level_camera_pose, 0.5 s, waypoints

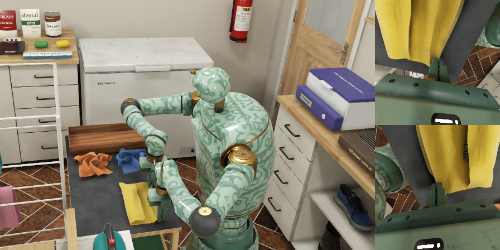R -58 1116 1427, -7 100 -3, -95 -7 -29, 2. L -6 1117 1231, -5 100 -2, 96 5 28, 2. Base. Camera 1132, 4 50 87, 100 -8 0
R486779607493600497405493471002 L499779558495600498596505528002 B500500500

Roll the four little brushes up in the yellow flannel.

R485773607493600497405493471002 L498773558495600498596505528000
